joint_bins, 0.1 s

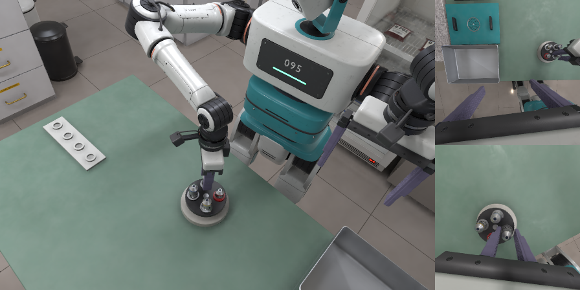R joints 107 20 -107 101 -76 76 -56, 423 -47 79, 0 0 -100, -73 -68 0, 36. L joints 138 51 -101 101 125 -110 53, 373 260 333, 0 0 -100, 0 -100 0, 128. Torso joints 378. Base. Camera 830 198 824, -55 -31 -78, -59 80 10

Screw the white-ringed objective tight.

125 130 132 129 125 131 86 73 128 128 128 128 128 128 128 255 128 128 128 128
